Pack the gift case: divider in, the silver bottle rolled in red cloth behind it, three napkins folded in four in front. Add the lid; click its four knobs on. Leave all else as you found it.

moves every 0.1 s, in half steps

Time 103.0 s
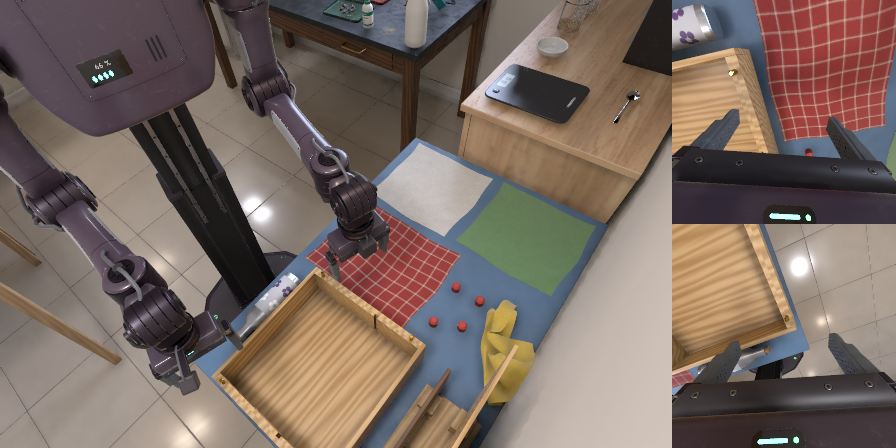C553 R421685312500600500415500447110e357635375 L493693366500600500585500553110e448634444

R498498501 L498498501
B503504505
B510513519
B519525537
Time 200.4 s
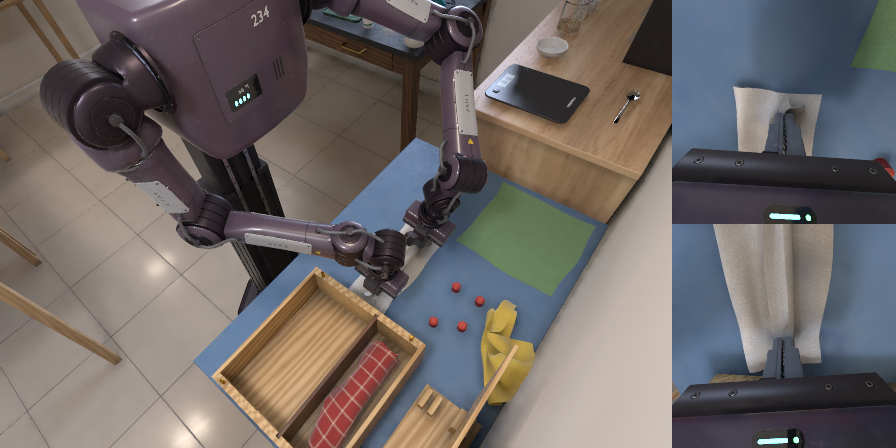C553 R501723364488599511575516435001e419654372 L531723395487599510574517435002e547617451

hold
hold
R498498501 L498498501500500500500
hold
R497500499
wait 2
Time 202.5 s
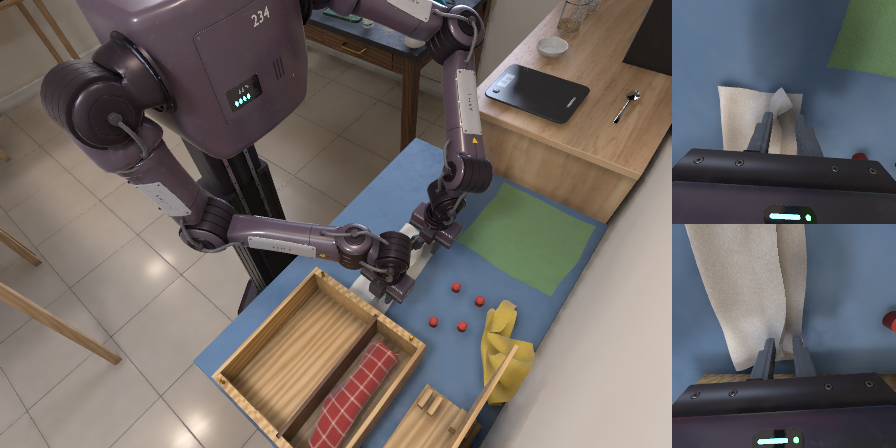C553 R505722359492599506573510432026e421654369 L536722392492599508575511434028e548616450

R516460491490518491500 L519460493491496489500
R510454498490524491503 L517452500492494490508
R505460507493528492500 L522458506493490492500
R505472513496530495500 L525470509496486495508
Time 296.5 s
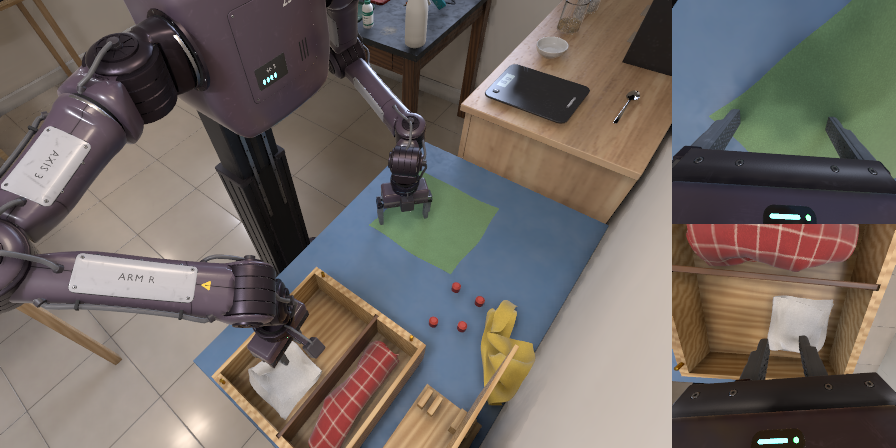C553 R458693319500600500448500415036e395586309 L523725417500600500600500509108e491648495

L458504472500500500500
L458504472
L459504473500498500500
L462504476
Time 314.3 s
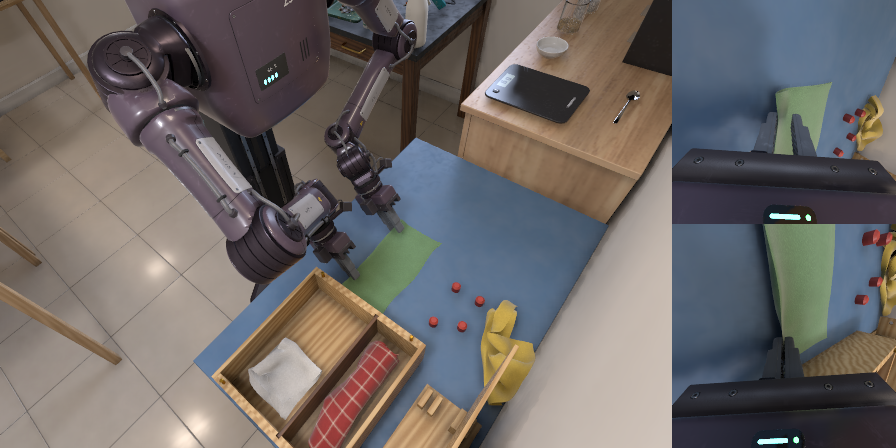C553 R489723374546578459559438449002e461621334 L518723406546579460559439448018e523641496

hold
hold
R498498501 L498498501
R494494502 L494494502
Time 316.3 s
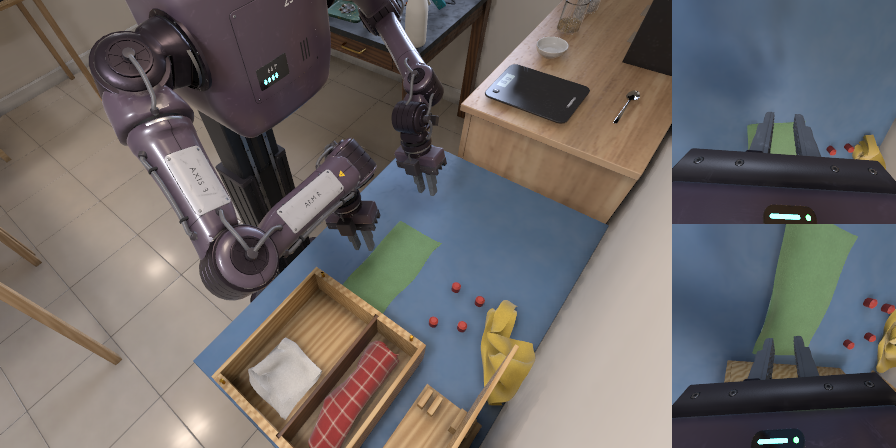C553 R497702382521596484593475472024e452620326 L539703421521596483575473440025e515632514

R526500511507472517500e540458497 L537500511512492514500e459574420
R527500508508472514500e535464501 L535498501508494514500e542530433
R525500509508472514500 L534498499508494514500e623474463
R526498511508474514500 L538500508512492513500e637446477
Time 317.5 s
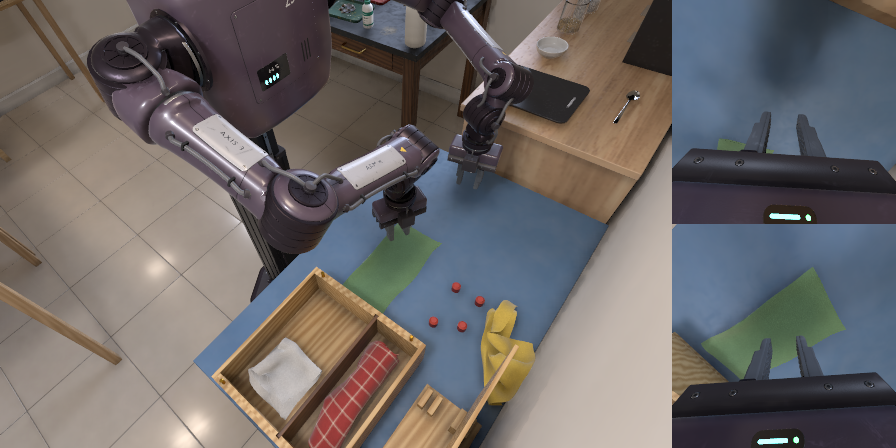C553 R518705391500600500592500539030e474607337 L564702424500600500589500454032e549621494

R532512526500466500500 L529494492500492500500e519484484
R533512523500468500503 L530496494500492500503e517484484
R533512523499468498500 L530496494500492500500e517484484
R531512524499468498500 L531496492499492498500e517484484
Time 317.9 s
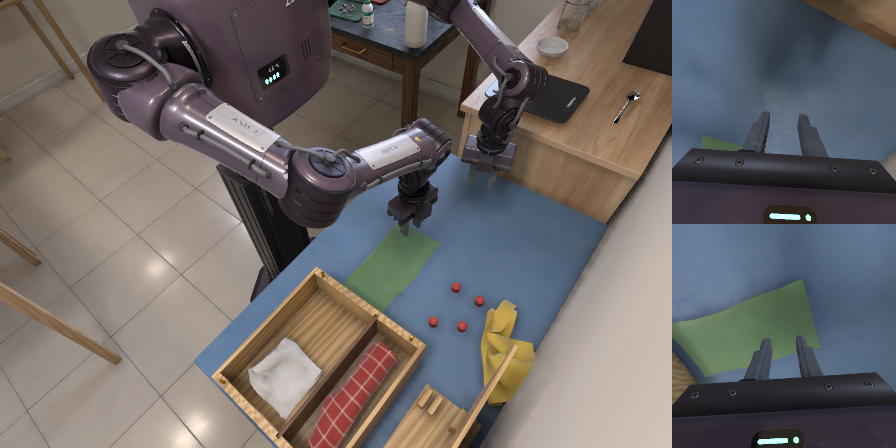C553 R526708397500600500579500561030e481606347 L572701422500600500591500459035e553617491

R529510523500468500500 L529496492499492498500e517484484
R525508520502472499500 L524494495500492500500e516486485
R519506514501480497500 L516496496e510490487
R509504507499488498500 L507498497500498500500e507494491
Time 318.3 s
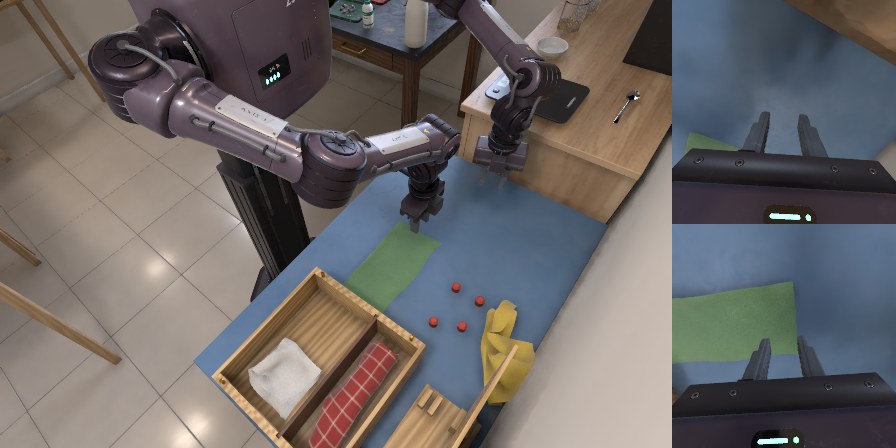C553 R531710401500600500567500574033e485606354 L577701421500600500593500463035e556614489

R502500504
hold
L497496499
hold
R498502501 L498500501
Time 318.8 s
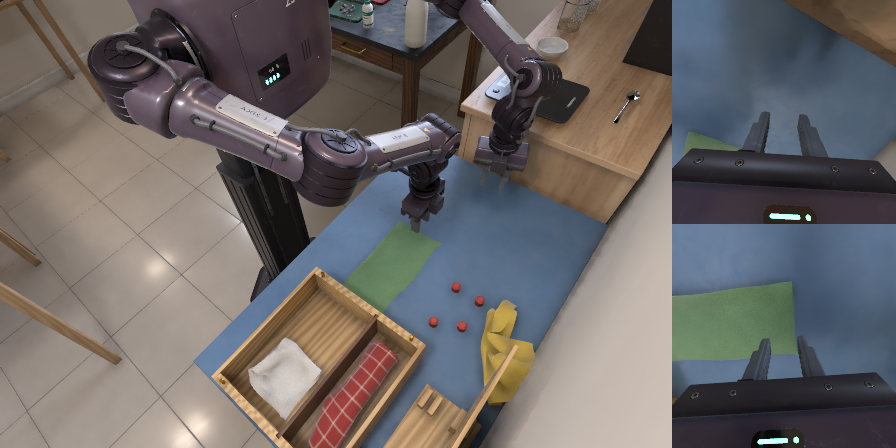C553 R532710401500600500566500575033e485606355 L577701421500600500593500464035e556613489

R498514501e502514504 L498512501e501516497
R496530500e501532502 L496530502e501534497
R496540500e501544502 L497540499e500544496
R497542499e500544504 L497542499e500544496
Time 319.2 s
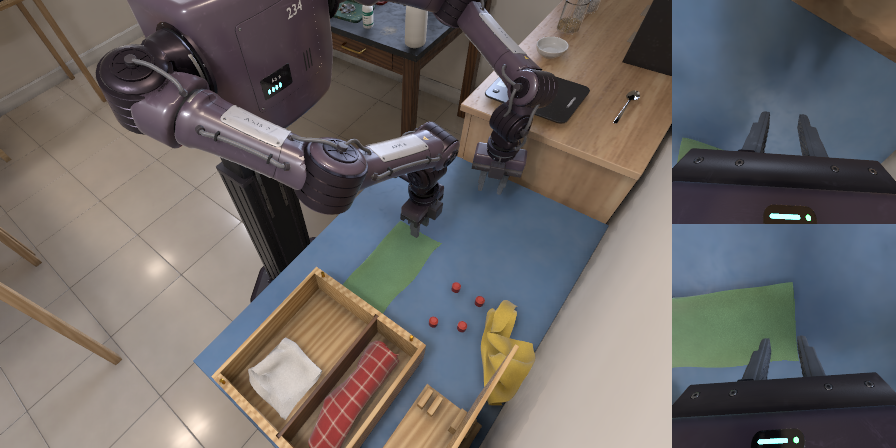C553 R531717401500600500566500575033e485612355 L577707421500600500593500464035e556619489

R498536501e502540504 L497536499e501540497
R498522501e501526502 L498522501e501528497
hold
L496498500
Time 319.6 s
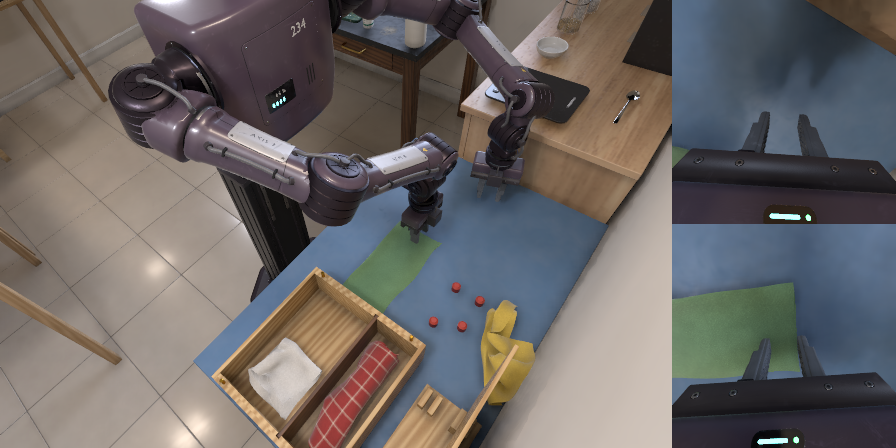C553 R532722401500600500566500575033e485618355 L577713421500600500593500464035e556625489

hold
hold
hold
hold
Re494514500
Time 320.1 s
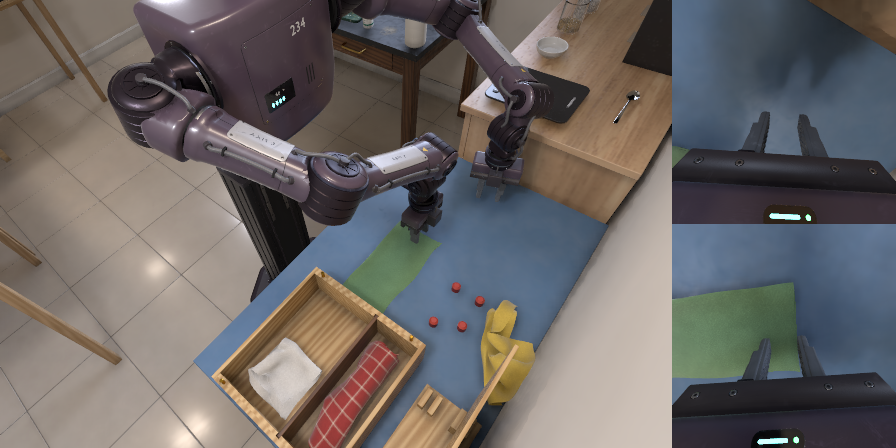C553 R532722401500600500566500575033e485618356 L577713421500600500593500464035e556625489

Re488526498
R496500500e491526504
R496504506499500503500e496520517
R494508513497500503500e503514529
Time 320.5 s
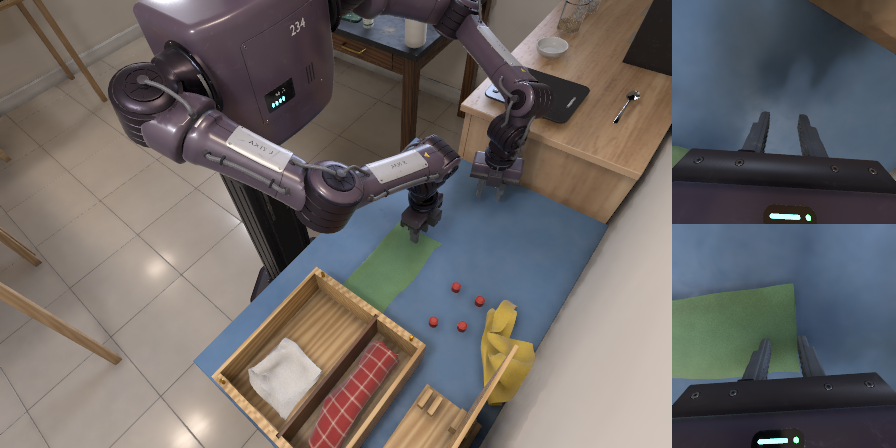C553 R532722401499600500566500575033e483623356 L577713421500600500593500464035e556625489

R495510515494502502500e506510530
R495508509
R497504503498500501500
hold
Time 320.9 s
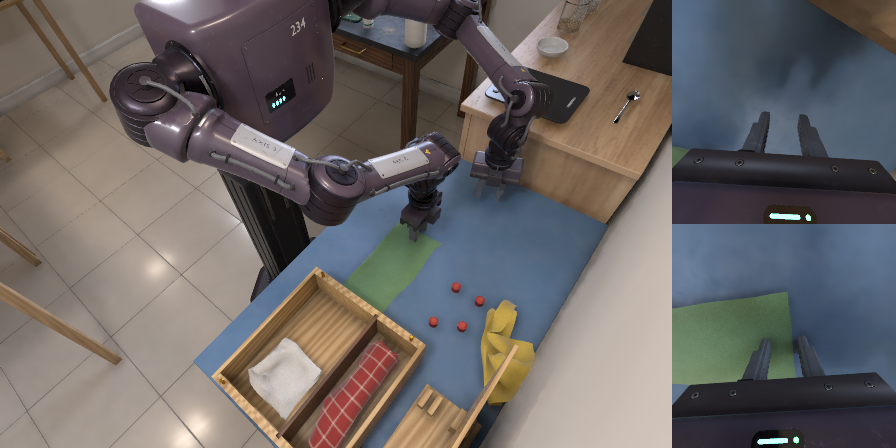C553 R531725404497600497566504575033e484624360 L577713421500600500593500464035e556625489

hold
hold
hold
R498500501
R497504499e496510506
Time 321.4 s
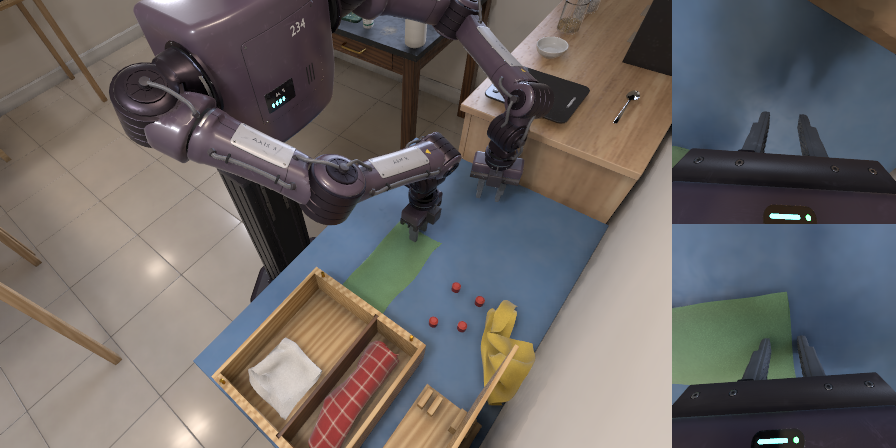C553 R531725404497600497566504575033e484624361 L577713421500600500593500464035e556625489

R496506500
R496504500e494514507
R496506500
hold
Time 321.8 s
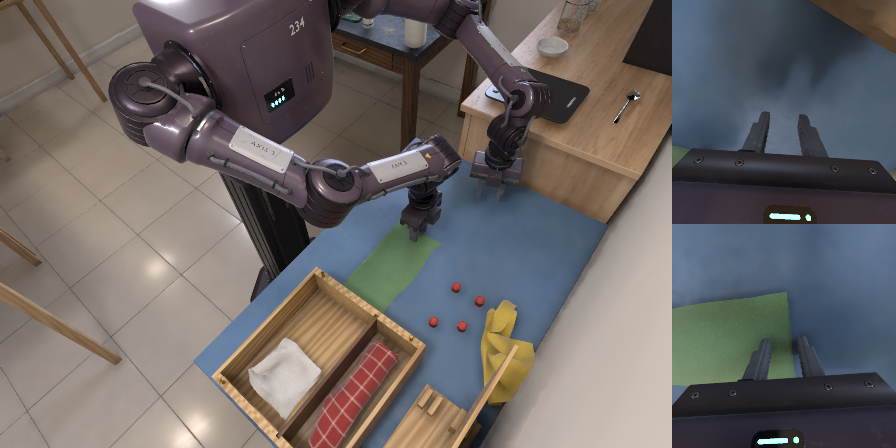C553 R531725404498600497566504575032e482627361 L577713421500600500593500464035e556625489

R496504500
R495504498501500502497
R495502498
R494502496498500501493
R493502494
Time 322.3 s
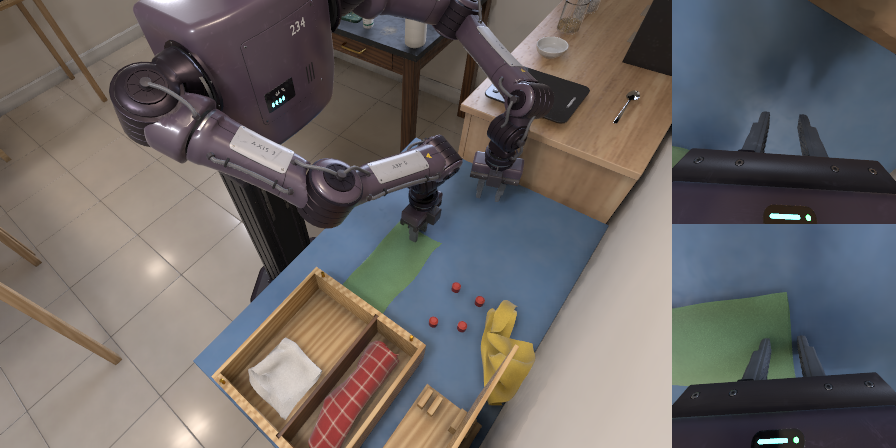C553 R531725404497600497566504575033e482627361 L577713421500600500593500464035e556625489

R491502493498500501491
hold
R494504496500500500496
R493504494
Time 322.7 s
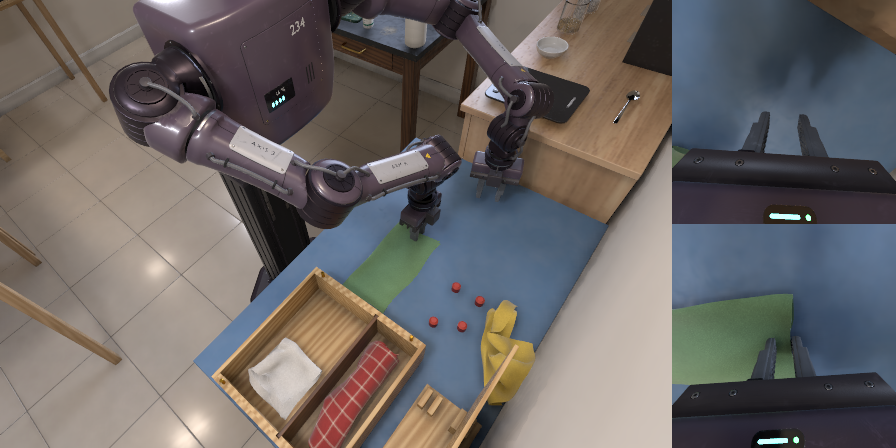C553 R531725403497600497566504575019e482627360 L577713421500600500593500464035e556625489

R493504492499500503494
R493504492
R491504495500500500496
R491504493
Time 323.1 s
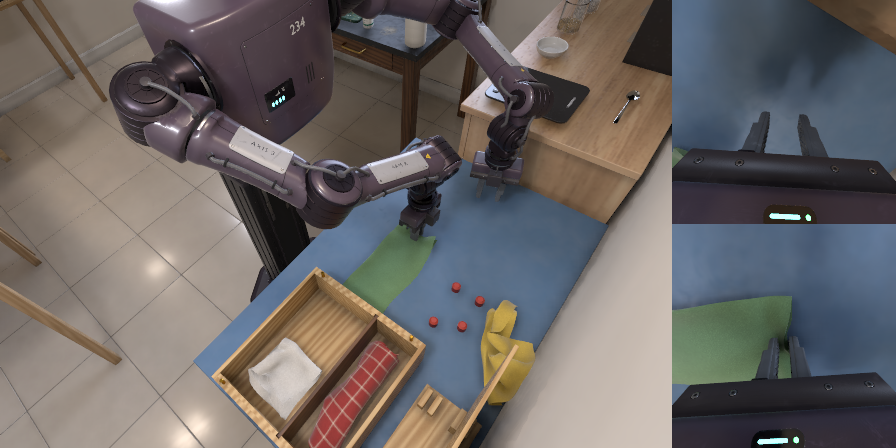C553 R530725403496600496566505575012e482627360 L577713421500600500593500464035e556625489

R493504492498500501496
R493504494
R493504494498500501497
hold
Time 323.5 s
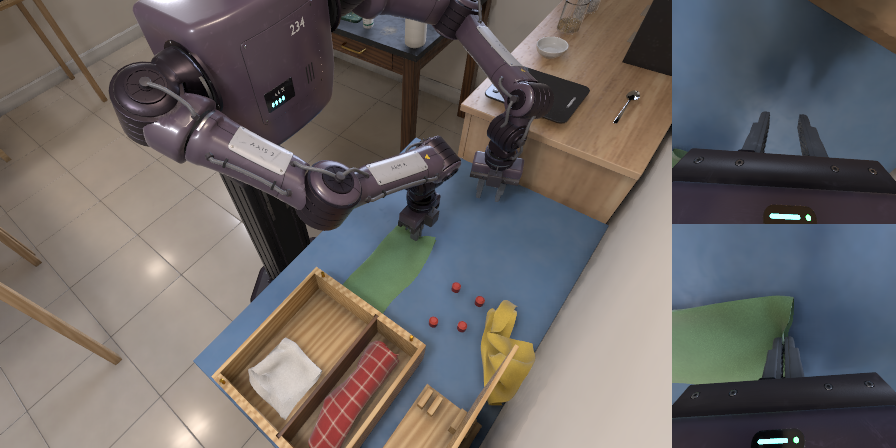C553 R529725402496600496566506575002e482627359 L577713421500600500593500464035e556625488

R493506494
R491504493
hold
R493506494
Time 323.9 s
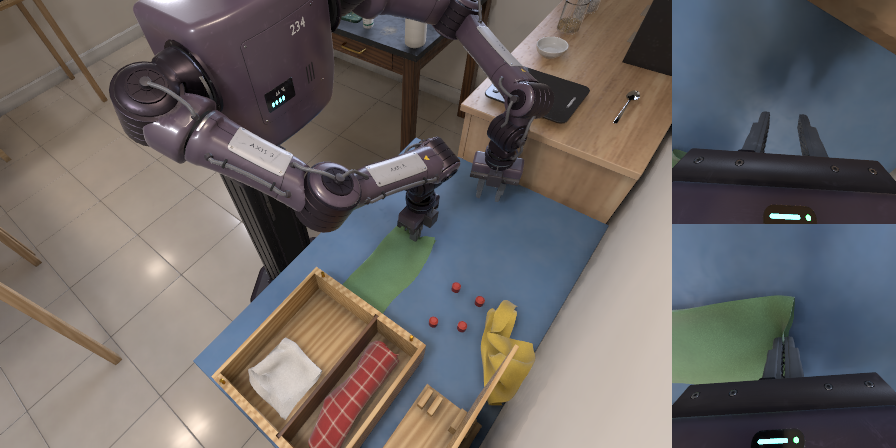C553 R529725402496600496566506575002e482627359 L577713421500600500593500464035e556625488

hold
hold
hold
R494504496499500503500
hold
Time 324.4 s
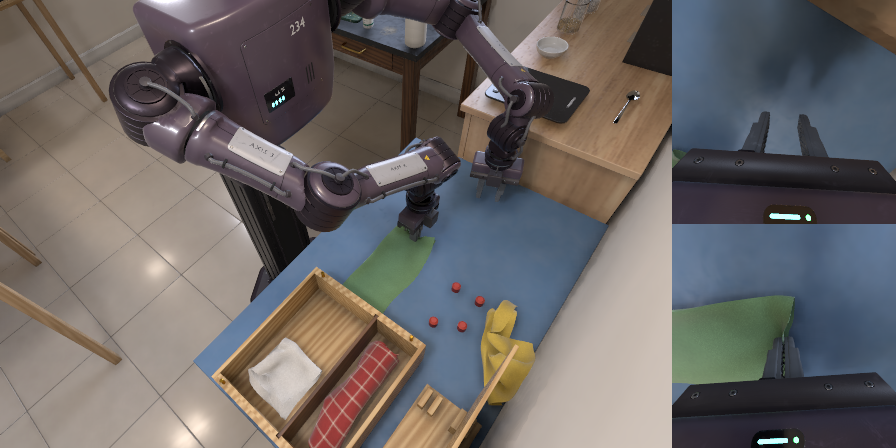C553 R529725401495600496566506575002e482627359 L577713421500600500593500464035e556625488

hold
R497498497500500500500
R494498496501500497500
R494492496503500497500
